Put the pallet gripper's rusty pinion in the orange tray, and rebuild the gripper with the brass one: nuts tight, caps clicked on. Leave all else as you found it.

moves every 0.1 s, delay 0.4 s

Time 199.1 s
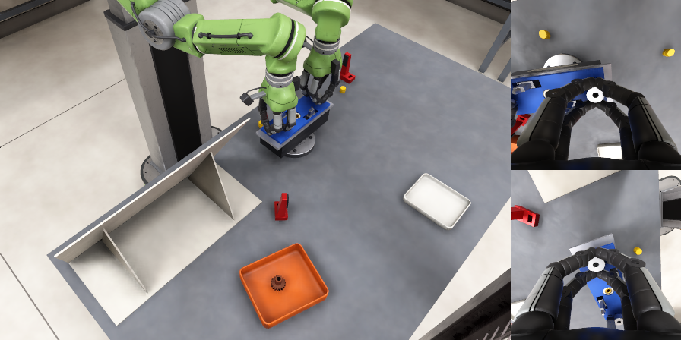C553 R515678418500600500463500593000t519495646i518505645m482506645r482495645e450631456 L543678446500600500586500551000t519504645i518493646m482495645r482506646e506625514

R499499501500554500500 L499498502500554500500
R499498500500554500500 L499498502500554500500
R498499500500554500500 L499498502500554500500
R499499501500554500500 L499498502500554500500
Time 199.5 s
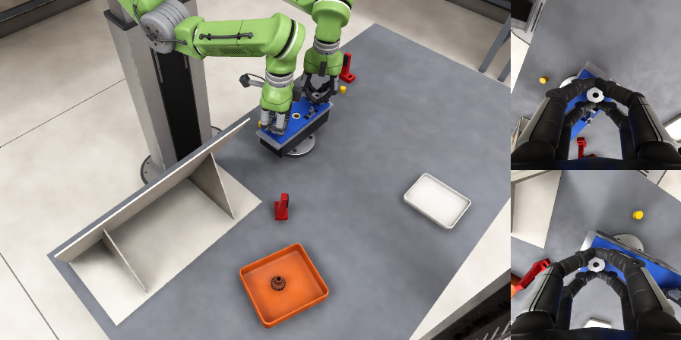C553 R515678418500600500540500591000t519495646i518505645m482506646r482495645e450633456 L543678446500600500596500474000t519504645i518493646m482495645r482506646e506621514

R499499501500554500500 L500498501499554500500i500519490
R499499500500554500500 L499498501499554500500
R498499500500554500500 L499498501500553499500
R499498501500554500500 L499498501500554500500i500519489
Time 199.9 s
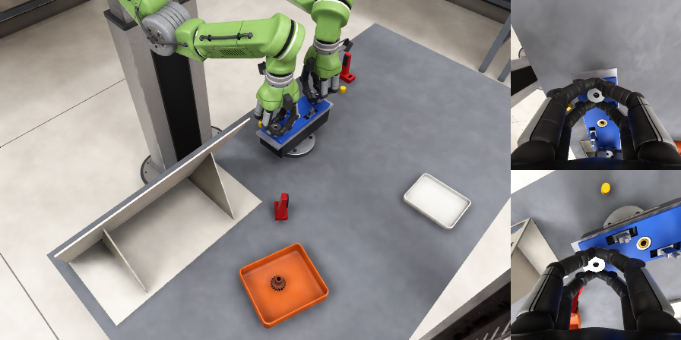C553 R515678418500600501594500535000t519495646i518505645m482506645r482495645e450635456 L543678446500600501549501413000t519502644i518496645m482495645r482506646e506618514

R499499501499554500500 L499498501500554500500e501490499
R498499501499554500500 L499498501500554500500
R498498501500550500500 L499498501500550500500
R499499500500532500500 L499498501500532500500
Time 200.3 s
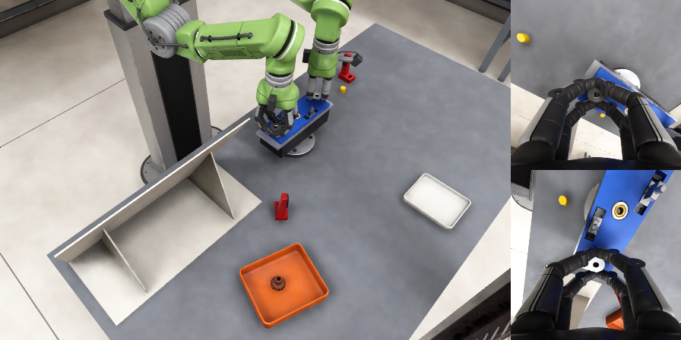C553 R515678418500600501590500457000t519495646i518505645m482506645r482495645e451636456 L543678446500600500472500404000t519503644i518496645m482495645r482506646e506616514

R499499500500512500500
L499498502500502500500t500491495i500516491m500517491r500481490
R499498501t500510495i500487494m500488494r500510495 Lt500493497i500514493m500515493r500484492
Lt499491495i500516491m500517491r500481490
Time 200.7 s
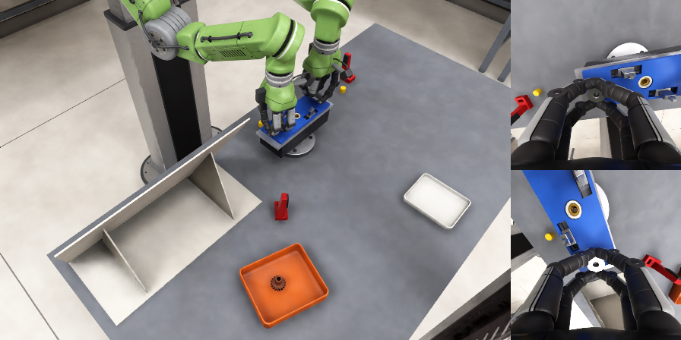C553 R515678418500600500535500406000t519495646i518505645m482506645r482495645e451638456 L543678446500600500413500451000t519503644i518496645m482495645r482506646e506612514

Lt499489495i500518490m500519490r500479489
Lt499488494i500519489m500521489r500478488
hold
Li500520489
R499498502 Lm500521488
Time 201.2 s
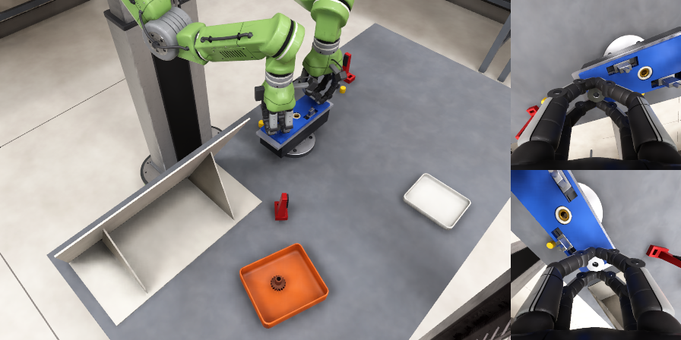C553 R515678417500600500525500403000t519494646i518505645m482503645r482497644e451638456 L543678446500600500408500461000t519503644i518496645m482495645r482506646e506612514

Lr500477488
hold
Ri500486493 Lt499489494i500518490m500519490r500479489
Lt499488493i500520488m500521488r500477487
Rt499509496i500488494m500490495r500509496 L499498501500499500500t499490494i500517490m500518490r500480489
R499498502500498500500t499501498i500497498m500498498r500500499 L499498501500498500500t499499498i500506496m500507495r500491495
R499498502500497500500t499493500i500506500m500508500r500491501 L499498502500497500500t499509501i500494500m500494500r500505499
R499498501500497500500t499491501i500509501m500511502r500488502 L499498501499497500500t499513502i500488501m500487502r500511501
R499498501500486500500t499492501i500510502m500512502r500487503 L499498501499486500500t499513503i500487503m500486503r500511502
R499499501500466500500t500496501i500508502 L499499502500466500500t500508502i500490502m500488502r500509502
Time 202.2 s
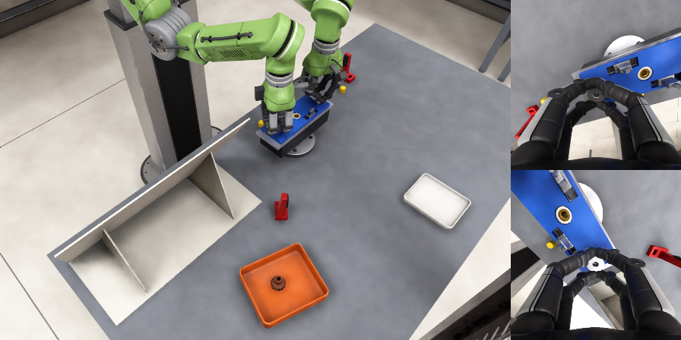C553 R515678418500600500525500403000t519494646i518506645m482504645r482497644e451638456 L543678446500600500408500460000t519502644i518496645m482498644r482504645e506612514

R499500501500452500500i500503500m500502500r500497500 L499500501501452500500t500502501i500497501m500496501r500503501
R500500500500447500500i500499500r500501500 L499499500500447500500t500499500m500501500
R500500500500446500500i500499500r500501500 L499500500500446500500i500502500r500499500
R499499501500446500500i500499500 L500500501500446500500e501504499
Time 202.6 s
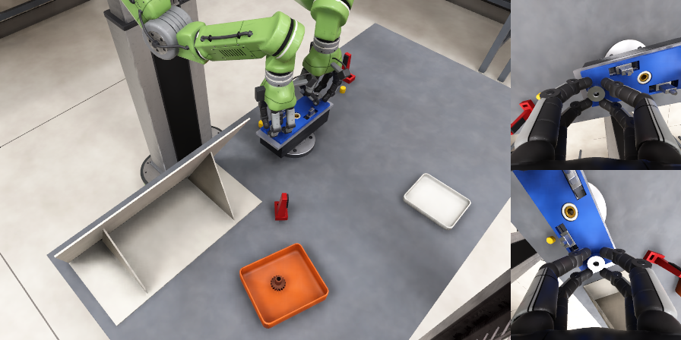C553 R515678418500600500541500409014t518485647i518515647m482515647r482485647e451638456 L543678446500600499416500445015t518516647i518485647m482485646r482515647e506612515

R498499501500446500500 L500499501500447500500
R499499501500446500500 L499499501500446500500
R499500501500447500500 L498500501500446500500
R500499501500446500500 L499499500500446499500
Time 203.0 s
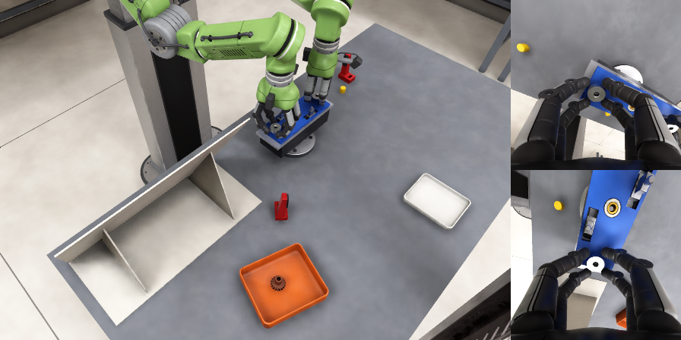C553 R515678418500600500593500464015t518484647i518516647m482516646r482484647e451637456 L543678446500600500479500402016t518516647i518484647m482484647r482516647e506616514

R499499500500446500500 L499499501500446500500
R499499501500446500500 L499499501500446500500
R499499501500446500500 L500499501500446500500
R499499501500446500500 L499499500500447500500
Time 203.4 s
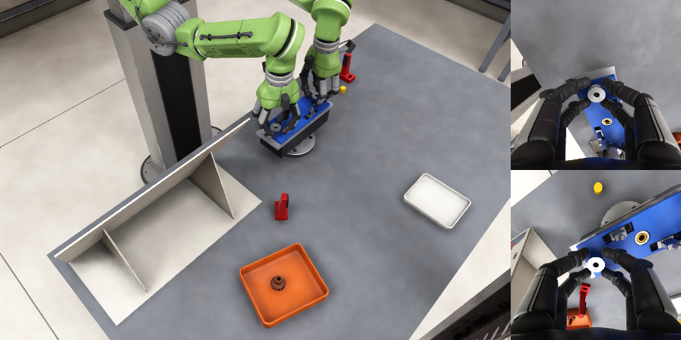C553 R515678418500600500591500541015t518484647i518516647m482516646r482484647e450635456 L543678446500600500555500417015t518516647i518485647m482485647r482516647e506618514

R499499500500447500500 L499499500500447500500
R499499500500447500500 L499499501500446500500
R500499501500446500500 L500500501500446500500
R499499501500446500500 L500500501500446500500
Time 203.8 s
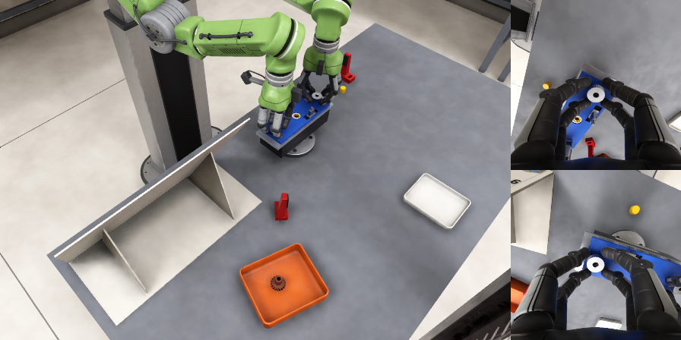C553 R515678418500600500534500594015t518484647i518516647m482516646r482484647e450633456 L543678446500600500598500481015t518516647i518485647m482485647r482516647e506622514

R499500501500446500500 L499499501500446500500
R499499501500446499500 L499499501500446500500
R499499501500446499500 L499499500500447500500
R499499500500446500500 L499500501500446500500e501503499
